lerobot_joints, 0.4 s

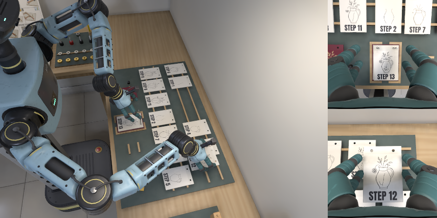R joints 80 51 -87 79 -116 54 -54, 672 -318 884, 58 -1 -81, -1 -100 0, 74, tips 19 -45 131, 19 45 131, -19 48 131, -19 -47 131. L joints 117 6 -115 113 -100 67 19, 418 -35 905, 44 0 -90, -1 -100 0, 85, tips 19 52 132, 19 -49 132, -19 -50 132, -19 51 132. Torso joints 640. Base. Camera 384 -607 1711, 17 55 -82, 97 -23 5
{"right_j1.pos": 80.0, "right_j2.pos": 51.2, "right_j3.pos": -86.5, "right_j4.pos": 79.0, "right_j5.pos": -115.6, "right_j6.pos": 54.1, "right_j7.pos": -54.1, "right_grip.pos": 66, "right_thumb_x.pos": 18.6, "right_thumb_y.pos": -45.2, "right_thumb_z.pos": 131.4, "right_index_x.pos": 18.6, "right_index_y.pos": 44.9, "right_index_z.pos": 131.3, "right_middle_x.pos": -18.6, "right_middle_y.pos": 48.4, "right_middle_z.pos": 131.3, "right_ring_x.pos": -18.6, "right_ring_y.pos": -47.1, "right_ring_z.pos": 130.7, "left_j1.pos": 116.7, "left_j2.pos": 6.1, "left_j3.pos": -114.7, "left_j4.pos": 113.1, "left_j5.pos": -99.8, "left_j6.pos": 67.0, "left_j7.pos": 18.6, "left_grip.pos": 76, "left_thumb_x.pos": 18.6, "left_thumb_y.pos": 52.0, "left_thumb_z.pos": 131.6, "left_index_x.pos": 18.6, "left_index_y.pos": -49.4, "left_index_z.pos": 131.9, "left_middle_x.pos": -18.6, "left_middle_y.pos": -50.3, "left_middle_z.pos": 132.2, "left_ring_x.pos": -18.6, "left_ring_y.pos": 50.6, "left_ring_z.pos": 132.1, "t1.pos": 640.3, "forward.pos": 0.0, "left.pos": 0.0, "turn_left.pos": 0.0}

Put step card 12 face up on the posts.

{"right_j1.pos": 82.9, "right_j2.pos": 54.8, "right_j3.pos": -88.5, "right_j4.pos": 104.7, "right_j5.pos": -121.9, "right_j6.pos": 67.2, "right_j7.pos": -33.1, "right_grip.pos": 66, "right_thumb_x.pos": 18.6, "right_thumb_y.pos": -45.4, "right_thumb_z.pos": 131.4, "right_index_x.pos": 18.6, "right_index_y.pos": 45.6, "right_index_z.pos": 131.4, "right_middle_x.pos": -18.6, "right_middle_y.pos": 33.2, "right_middle_z.pos": 131.2, "right_ring_x.pos": -18.6, "right_ring_y.pos": -33.1, "right_ring_z.pos": 131.7, "left_j1.pos": 118.3, "left_j2.pos": 17.4, "left_j3.pos": -120.9, "left_j4.pos": 111.0, "left_j5.pos": -104.3, "left_j6.pos": 61.5, "left_j7.pos": 7.2, "left_grip.pos": 78, "left_thumb_x.pos": 18.6, "left_thumb_y.pos": 52.1, "left_thumb_z.pos": 130.6, "left_index_x.pos": 18.6, "left_index_y.pos": -51.5, "left_index_z.pos": 130.8, "left_middle_x.pos": -18.6, "left_middle_y.pos": -52.0, "left_middle_z.pos": 131.1, "left_ring_x.pos": -18.6, "left_ring_y.pos": 51.4, "left_ring_z.pos": 131.0, "t1.pos": 640.2, "forward.pos": -0.2, "left.pos": -0.2, "turn_left.pos": 0.0}
